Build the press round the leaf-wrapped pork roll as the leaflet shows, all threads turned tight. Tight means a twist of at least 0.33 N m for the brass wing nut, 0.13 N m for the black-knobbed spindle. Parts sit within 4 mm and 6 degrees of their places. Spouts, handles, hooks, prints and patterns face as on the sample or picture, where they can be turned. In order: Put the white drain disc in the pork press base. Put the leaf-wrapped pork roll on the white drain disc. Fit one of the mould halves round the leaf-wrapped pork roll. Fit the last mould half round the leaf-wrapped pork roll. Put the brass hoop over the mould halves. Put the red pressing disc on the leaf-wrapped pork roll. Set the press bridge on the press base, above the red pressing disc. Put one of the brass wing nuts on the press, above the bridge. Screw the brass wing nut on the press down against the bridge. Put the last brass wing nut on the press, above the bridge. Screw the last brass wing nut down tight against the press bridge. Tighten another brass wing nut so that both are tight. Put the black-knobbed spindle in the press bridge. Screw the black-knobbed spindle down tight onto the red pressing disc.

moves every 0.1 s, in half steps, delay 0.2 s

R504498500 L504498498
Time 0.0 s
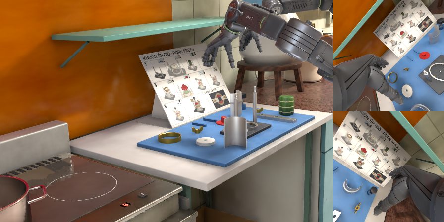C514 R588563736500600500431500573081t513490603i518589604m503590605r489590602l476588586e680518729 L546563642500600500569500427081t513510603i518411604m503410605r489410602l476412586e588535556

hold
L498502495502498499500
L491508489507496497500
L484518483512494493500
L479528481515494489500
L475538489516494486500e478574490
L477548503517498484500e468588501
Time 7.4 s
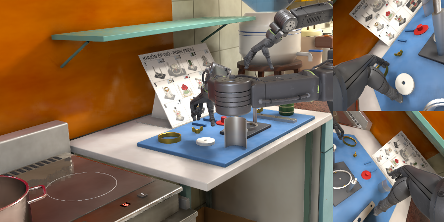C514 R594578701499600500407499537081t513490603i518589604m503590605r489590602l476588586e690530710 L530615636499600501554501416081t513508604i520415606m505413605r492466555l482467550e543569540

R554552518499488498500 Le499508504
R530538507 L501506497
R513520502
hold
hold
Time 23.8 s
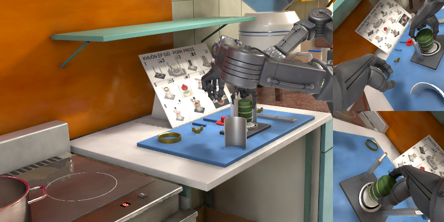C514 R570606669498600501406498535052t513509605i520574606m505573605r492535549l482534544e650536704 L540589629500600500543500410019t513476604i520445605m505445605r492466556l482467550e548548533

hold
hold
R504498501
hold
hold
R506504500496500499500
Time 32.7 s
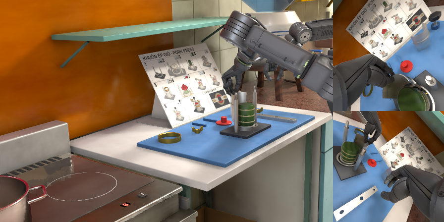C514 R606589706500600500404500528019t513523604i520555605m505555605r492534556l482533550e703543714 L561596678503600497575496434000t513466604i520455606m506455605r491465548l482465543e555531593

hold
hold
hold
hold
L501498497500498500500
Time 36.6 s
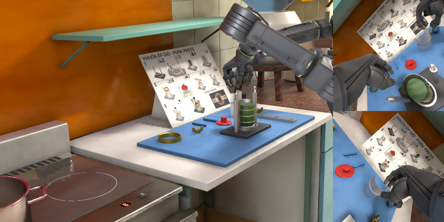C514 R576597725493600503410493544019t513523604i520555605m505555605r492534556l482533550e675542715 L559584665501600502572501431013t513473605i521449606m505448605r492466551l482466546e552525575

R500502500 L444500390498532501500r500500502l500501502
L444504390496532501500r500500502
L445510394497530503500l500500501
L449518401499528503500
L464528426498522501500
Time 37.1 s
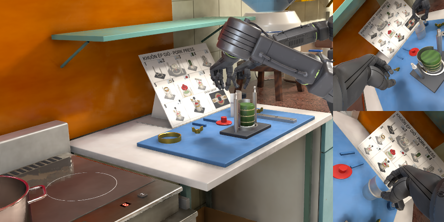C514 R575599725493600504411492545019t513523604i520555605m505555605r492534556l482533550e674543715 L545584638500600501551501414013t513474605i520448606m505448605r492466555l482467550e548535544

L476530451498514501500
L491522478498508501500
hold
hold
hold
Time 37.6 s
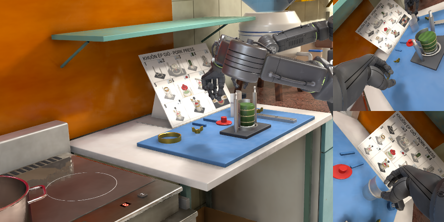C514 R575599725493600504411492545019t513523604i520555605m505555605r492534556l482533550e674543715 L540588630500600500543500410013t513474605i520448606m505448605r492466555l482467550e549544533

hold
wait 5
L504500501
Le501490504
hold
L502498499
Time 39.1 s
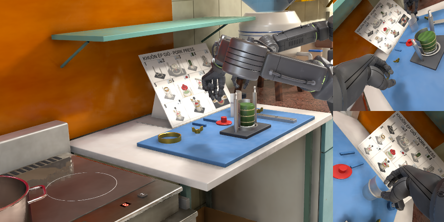C514 R575600725493600504411492545016t513525604i520554605m505554605r492534556l482533550e674543715 L540588630500600500543500410013t513474605i520448606m505448605r492466555l482467550e549543533

R501530497t500503500r500500501
R502520499t500501501m500497501r500500501l500500501
Rt500501500m500499500
Rt500506498i499497499m500497499r500500498l500500498
R502498499t500503500i500496500m500496500r500500499l500500501
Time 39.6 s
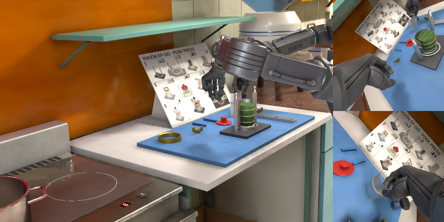C514 R575606725493600504411492545007t513530604i520550605m505549605r492534556l482533550e673546716 L540588630500600500543500410013t513474605i520448606m505448605r492466555l482467550e549543533

Rm500496500l500500501
Rt500496501i500497500m500496500r500500501l500500501
Ri500495500m500501500
Rt500501500i500499500m500499500
Rt500507498i499499499m500498499r500500499l500500499
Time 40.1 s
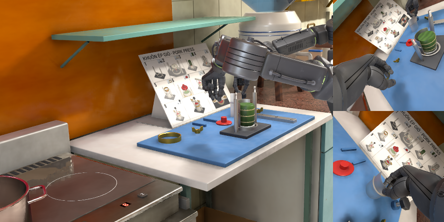C514 R575606725493600504411492545004t513529604i520545605m505546605r492534555l482533550e673546716 L540588630500600500543500410013t513474605i520448606m505448605r492466555l482467550e549543533

R503496497t501510497i499498498m500496498r500500497l501500498
R512480490
R522462478500502500500i499496498l501500498
R544456454501506502500m499496499r500500498l500500498e541474497
R565460433501508502500t500506499r500500498l500500498e554476497
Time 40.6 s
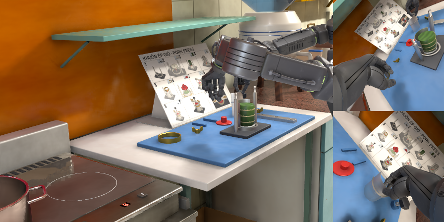C514 R577602723493600504411492545001t513532604i520545605m506545605r492534553l483533548e675545716 L540589630500600500543500410013t513474605i520448606m505448605r492466555l482467550e549543533

R581470417501508502500r500500498l500500498e562482497
R585478412501508502500e560490498
R584484408501508502500t500507498i500496499m500497498r500500498l500501498e553492496
R576484404501510502500e539492496
R565484395501510502500e515482493
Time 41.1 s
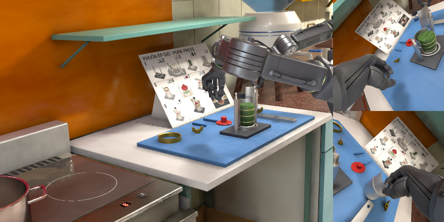C514 R595596704490599506415489551001t513532604i520545605m505545605r492533550l482533545e689541715 L540588630500600500543500410013t513474605i520448606m505448605r492466555l482467550e549543533

R553484389501510502500e486470490
R532484383501510502500r500501499l500501499e450452482
R512482379501510502500e416422462
R490482377501510502500e388392433
R474484380503510501500e378376401
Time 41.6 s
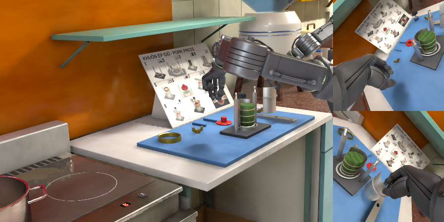C514 R603593682488599508419486557001t513532604i520545605m505545605r492534548l482535544e684532712 L540588630500600500543500410013t513474605i520448606m505448605r492466555l482467550e549543533

R458488388503512501500r499501499e375384378
R445494400501510502500e384414373
R430510432501508502500e396460405
R421524471501506502500e413502446
R432528505e438524482
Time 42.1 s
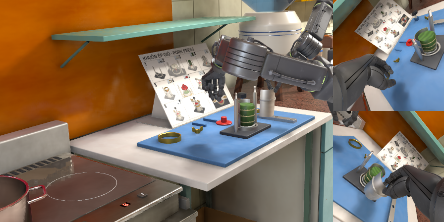C514 R590592657488599511425484564001t513532604i520545605m505545605r491535548l482535544e657510687 L540588629500600500543500410013t513474605i520448606m505448605r492466555l482467550e549543533

R452524522e463526503
R477514520e483518507
R493506511
hold
hold
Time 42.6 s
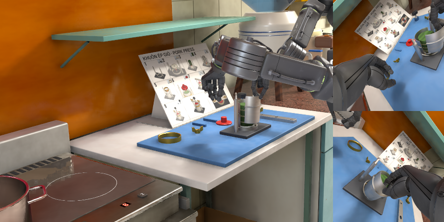C514 R581596660488599511425484564001t513532604i520545605m505545605r491535547l482535544e648514685 L540589630500600500543500410013t513474605i520448606m505448605r492466555l482467550e549543533

hold
R503500501
hold
hold
hold
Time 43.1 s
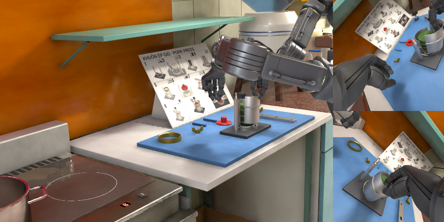C514 R581596660488599511425484564001t513532604i520545605m505545605r491535547l482535544e648514686 L540589630500600500543500410013t513474605i520448606m505448605r492466555l482467550e549543533

hold
hold
R504498501
hold
hold
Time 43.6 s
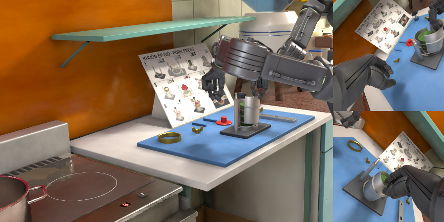C514 R581596660488599511425484564001t513532604i520545605m505545605r491535547l482535544e648514686 L540589630500600500543500410013t513474605i520448606m505448605r492466555l482467550e549543533

hold
R496502508497500499500
R490506514497498497500
R487510517496496495500
R487510517496496495500
R491510511
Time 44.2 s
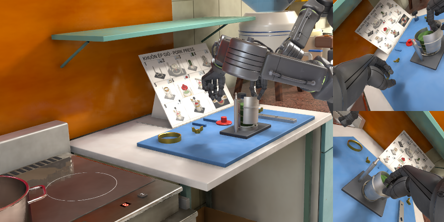C514 R580597662489599509424486564001t513532604i520545605m505545605r491535547l482535544e648515687 L540589630500600500543500410013t513474605i520448606m505448605r492466555l482467550e549543533

R496510508499498498500
R501510502
R502512499
R504516499
R503518501e488518510
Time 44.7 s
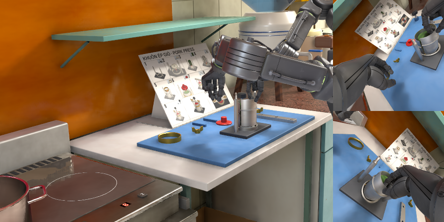C514 R578600663491599508423488563001t513532604i520545605m505545605r491535547l482535544e647518689 L540589630500600500543500410013t513474605i520448606m505448605r492466555l482467550e549543533

R503514501e491518511
hold
Rt501507497i499498499r500501500
hold
Ri499497499
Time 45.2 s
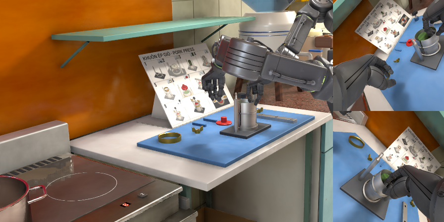C514 R578602664491599508423488563001t513532604i520545605m505545605r491535547l482535544e646520690 L540589630500600500543500410013t513474605i520448606m505448605r492466555l482467550e549543533

hold
hold
Lt500502500i501497500m501499500
Lt499515502i501482501m501489501r500501504l500500501
Lt499535498i500465497m500469499r499492525l501500512
Lt498546491i499452488m499453492r496461541l497483534
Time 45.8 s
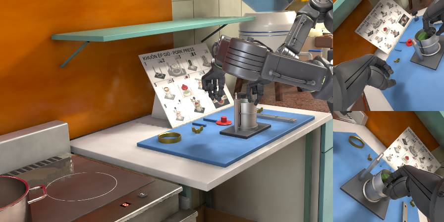C514 R578602664491599508423488563001t513532604i520546605m505545605r491536548l482535544e646520690 L540589630500600500543500410020t513477605i520443606m506446606r492467556l482467550e549543533

Lt499543484i497460484m498454485r498433531l493447533
Lt500528485i498475487r499432508l491429508
Lt501513490i498489493m499485491r501461494l493444489
Li499496497r501485493l499476485
Lt501502497r500492496l501493492
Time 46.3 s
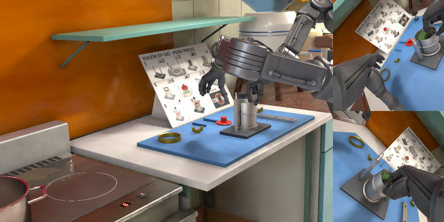C514 R578602664491599508423488563001t513532604i520546605m505545605r491536548l482535544e646520690 L540589630500600500543500410081t512530590i518390591m504390592r490396591l473399575e549543533

Rt500503499i500498499m500498499 L497496503i500500499l501496495
R504498501t500499500i500499500m500499500 L486494509500498500500l500497496
R503496501i500501500m500501500 L468504519501496502500t500495505i500507505m500506505r500506505l501505505
R503494501t500499500i500502500m500502500 L448522529501494502500t500490509i500512509m500512509r500512509
R503480501t500498500i500503500m500503500 L433540538501494502500t500489509m500512509r500512509l502508508
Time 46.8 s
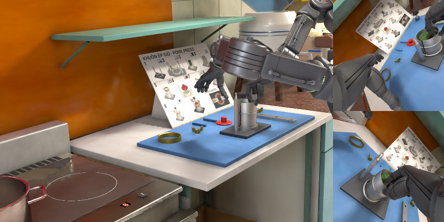C514 R578602664491599508423488563003t513530604i520546605m505545605r491536548l482535544e646520690 L537588631500600500544500410081t513531590i517391591m504390592r490390589l475397572e549543535

R504460501t500497500i500503500m500503500 L422552544503492501500t500491506i500504503m500506504r500505504l501503503
R509434510497498499500t500496500i500505500m500505500 L418560545503492503500t500496502i500501501r500503502l500503503e479512559
R518412524497494499500t500490500i500511500m500511500r500498502l500498502 L418562545503490503500t500503497i500501500m500501500l500501501e480514563
R534412546497488497500t500485500i500515500m500516500r500498503l500498503 L418564545503490503500t500506496i500501501m500502501e480520569
R550428570497482497500t500488500i500513500r500499506l501498503 L418564545503490503500t499500500i500502502e481528571
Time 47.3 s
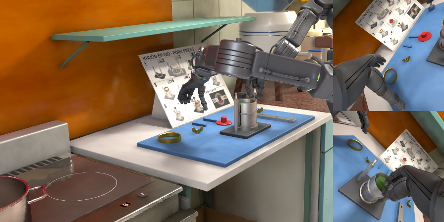C514 R579592665492599507422489562014t513526604i520552605m505552605r491535548l482534544e653516691 L519600641500600501549501413081t513520598i517401598m504401600r490401597l476404580e544545546

R562456589496476495500l501500504 L420566545503492503500t500497502e483534573
R567480598496474493500r500500503 L425568541503492503500e487538569
R568498602496472493500r500500502 L440564534i500502501
R568502602496472493500l500500501 L459556522501496504500t500501500i501500500
R568508600498472492500r500500501l500500501e610586549 L480540511t500499501
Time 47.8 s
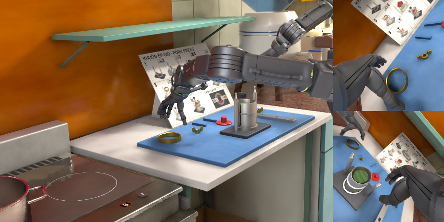C514 R592582684495600502412494547039t512514604i520565605m505565605r492534554l482533549e681521704 L502615650499600502554503416081t513519598i517403600m504402601r490402598l476405580e541552562

R567514596498474492500r500500501e596588537 L492520502i500500499
R557522580500478494500e572584527 L500506500
R541530556501484496500e548564518
R522526531
R510516512501496497500
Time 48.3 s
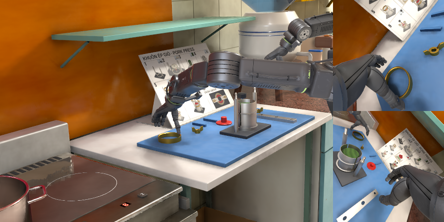C514 R606587705499600500404499529039t512513604i520565605m505565605r492534555l482533550e702539712 L499620652498600503555503416081t513518599i518403599m504403601r490402598l476405580e540555565

hold
hold
hold
hold
hold
hold
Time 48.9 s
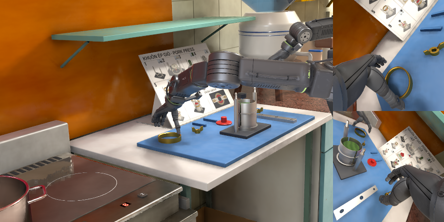C514 R606589706500600500404500528039t512513604i520565605m505565605r492534555l482533550e703541713 L499620652498600503555504416081t513518599i518403599m504403601r490402598l476405580e540555565

hold
hold
R499498498
hold
hold
R501500497
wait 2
L503516497
L504534499
L504544499
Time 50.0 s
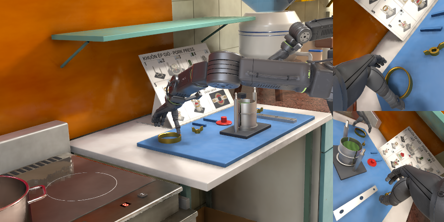C514 R606589706500600500404500528039t512513604i520565605m505565605r492534555l482533550e703541713 L499621652498600503555504416081t513518599i518403599m504403601r490402598l476405580e540555565

L504540499t500497501m500502501r500503502l500503502
L501526497t500495502i500502502m500505503r500505503l500505503
Ll500504503
L501504497i500503502
Lt500501499i500501500m499500500
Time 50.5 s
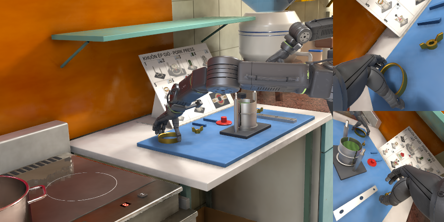C514 R606589706500600500404500528039t512513604i520565605m505565605r492534555l482533550e703541713 L499629652498600503555503416081t513515601i518404600m504406603r490406600l476409583e540559566

Lt500497501i500502501m500501500r500504502l500504503
Lt500491502i500504501m500503500
Lt500487503i500506502m500504501r500503501
Lt500488503i500506502m500504501r500502500
Lt500490502
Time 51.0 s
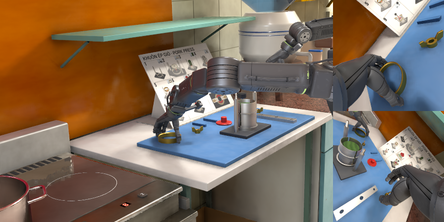C514 R606589706500600500404500528039t512513604i520565605m505565605r492534555l482533550e703541713 L499629652498600503555503416081t513511602i517408602m504409603r490410602l476412586e540559566

Lt500491502i500504502m500503501r500502500l500501501
Lt500490502i500504502m500503501r500503500l500502501
hold
Lt501486504i500507503m500506501r500505500l500503502
hold
L501500497m500505501
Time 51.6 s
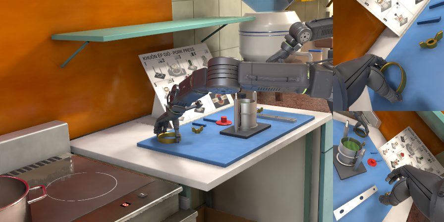C514 R606589706500600500404500528039t512513604i520565605m505565605r492534555l482533550e703541713 L499629652498600502555503416081t512507604i518412604m504413605r490415602l476415587e540559566

L501500497i500510503
L501490497t500486503
L504474499i499509503m500504500
L513452500e503474495
L524436503e504466492
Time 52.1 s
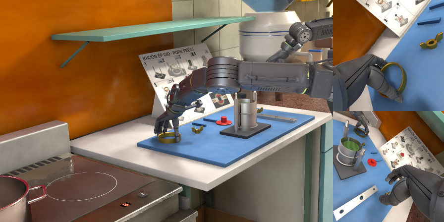C514 R606589706500600500404500528039t512513604i520565605m505565605r492534555l482533550e703541713 L499627652498600503555503416081t513509604i518411604m503413605r490416602l476417588e540558566

L543426509e506460492
L563424513e508456491
L581424518500502500500e510452493
L595426520500504500500e511452496
L604430523i499507502e513454502
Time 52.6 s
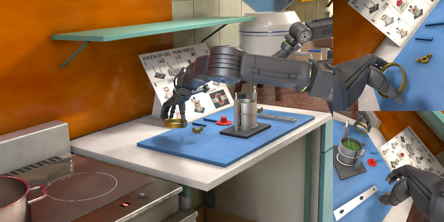C514 R606589706500600500404500528039t512513604i520565605m505565605r492534555l482533550e703541713 L512610655497600503554504416081t513509604i518411604m503413605r490417602l476417588e541549563

L609432524499504498500e514454510
L609432524e516454516
L609432524500504500500e517454520
L609432524500504500500e521452525
L611432525e522452531
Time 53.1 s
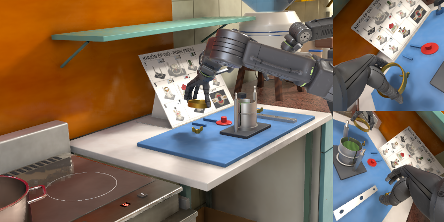C514 R606589706500600500404500528039t512513604i520565605m505565605r492534555l482533550e703541713 L533596660497600503552504415081t513509604i518411604m503413605r490417602l476417588e545538564

L609434524499504498500e526452534
L606436523e528454535
L599444521500504500500e528458535
L592456519e527464538
L579478517e522474537
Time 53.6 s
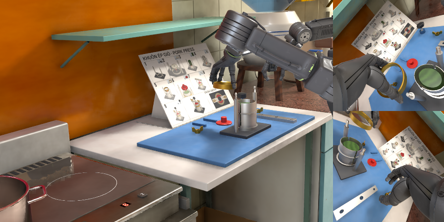C514 R606589706500600500404500528039t512513604i520565605m505565605r492534555l482533550e703541713 L557582666497600503550504414081t513509604i518411604m503413605r490417602l476417588e551527571

L565504513499502498500e515486535
L549532509e508500533
L533558506e497514530
L520570502502502499500t499485503m501503500r500502501e492522528
L508568499
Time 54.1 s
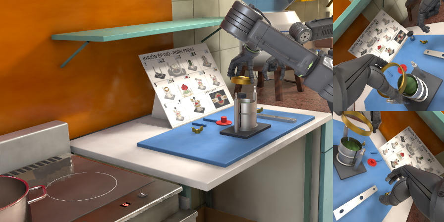C514 R606589706500600500404500528039t512513604i520565605m505565605r492534555l482533550e703541713 L571584669498600503549503413081t513509604i518411604m503413605r490417602l476417588e554524579

L503556497
L503544495
L501528496
hold
hold
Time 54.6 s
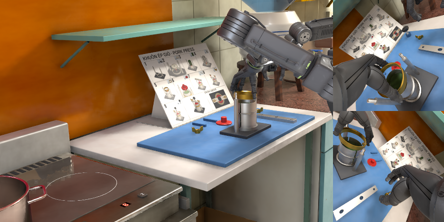C514 R606589706500600500404500528039t512513604i520565605m505565605r492534555l482533550e703541713 L572597669498600503549504413081t512508604i518411604m503413605r489417603l476417588e552529583

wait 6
Lt501486503i498506502r501501500
L501498496
hold
L499500496
hold
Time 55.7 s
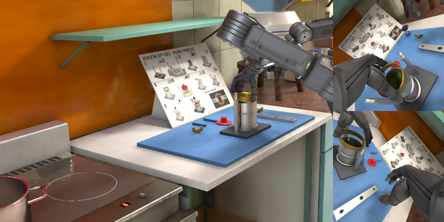C514 R606589706500600500404500528039t512513604i520565605m505565605r492534555l482533550e703541713 L572597669498600503549504413081t513508604i517411604m503413605r490416602l476417588e552529583

hold
hold
L501502496501500496500
L503508495499500492500
L501514496
L501516497501500496500
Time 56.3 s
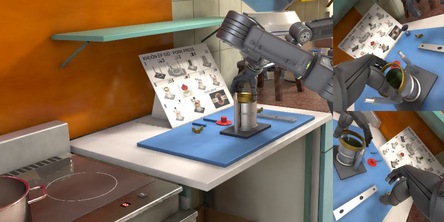C514 R606589706500600500404500528039t512513604i520565605m505565605r492534555l482533550e703541713 L572598669501600503549502413081t513508604i517411604m503413605r490416602l476417588e551530582

L501524497
L501532497
L501538497e496516514
L499534498
L501522497
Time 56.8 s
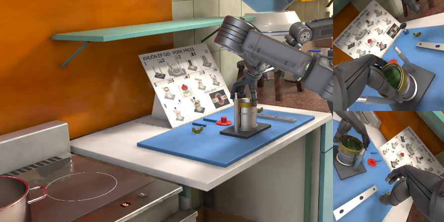C514 R606589706500600500404500528039t512513604i520565605m505565605r492534555l482533550e703541713 L572604669502600504549502413081t513508604i517411604m503413605r490416602l476417588e550534584

L501510497t499486502i500506502m500504500r500503501
hold
hold
hold
Li500507502r500501500
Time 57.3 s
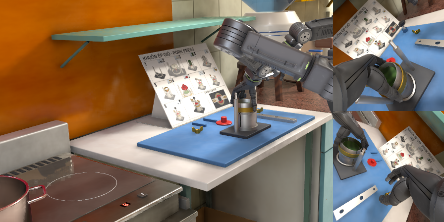C514 R606589706500600500404500528039t512513604i520565605m505565605r492534555l482533550e703541713 L572607669502600504549502413081t513507604i517410604m503413605r490416603l476417588e549535585

hold
hold
R486494494500494500500 L501498496t499494501i500503501m500503500
R470494493501488502500 Lt500501500i500499500m500501500r500501500
R444508489501478502500 Lt500501500i500499499m500499500r500499500l500499500
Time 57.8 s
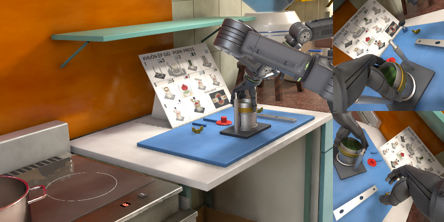C514 R605588706500600500404500528039t512513604i520565605m505565605r492534555l482533550e702540713 L572607669502600504549502413081t512507604i517411604m503412605r489416603l476417588e549535585

R421526483501470502500 L499494498t500501500i500498499m500498500r500498500l500498499
R403542481501462504500 L499474496t500501500i500498499m500497500l500498499
R395552479499460504500 L495452491t500502499i500497498m500497499r500497500l500497498
R392556478499458504500 L483432474t500507496i500494496m500494497r500492497l500491494
R392558478499458504500 L467422456498502501500t500506497i500496498m500496498r500492497
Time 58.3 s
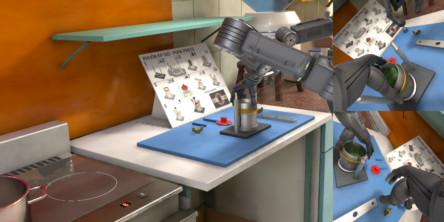C514 R588595703499600500400499504039t512513604i520565605m505565605r492534555l482533550e685540715 L571604669502600504549502413081t512510603i518408603m503409605r489414603l476415588e550533583

R394558477500458506500e387548494 L452432436498504501500t500505498i500499500l499492494e495476407
R395558479500460506500 L441446420498504501500r500497499
R399562480502462506500 L432462413498504501500
R408564483501464504500 L429472409496504501500
R432560486499474504500 L429476409496504501500t500499500e499528391
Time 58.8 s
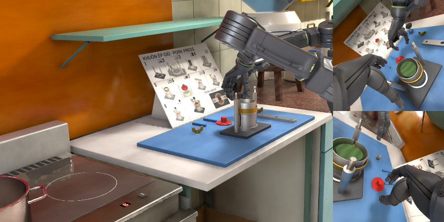C514 R564608699497600498404497472039t512513604i520565605m505565605r492534555l482533550e660552714 L560590655502600503547502412081t512516601i517406601m503406603r489405600l476409584e548530562

R460550492499484504500 L431478409497504503500e504532396
R484530495 L433484410497504503500l500497498e508538401
R497512499 L438492417496504501500
L452506436496504501500
L468518460l500501500
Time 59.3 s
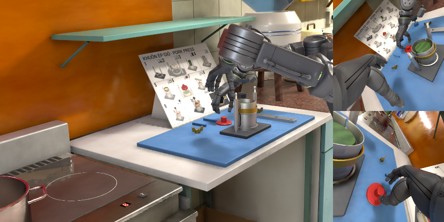C514 R554618697495600498408495460039t512513604i520565605m505565605r492534555l482533550e649562710 L544586635500600501544501410081t512516601i517406602m503405603r489405600l476407582e549538538

L485518480l500501501
hold
hold
hold
hold
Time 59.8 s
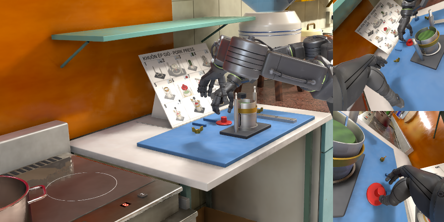C514 R554618697495600498408495461039t512513604i520565605m505565605r492534555l482533550e649562710 L540589629500600500543500410081t512516601i517406602m503405603r489405600l476407582e550542532

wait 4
L505498503
R504498501
hold
hold
hold
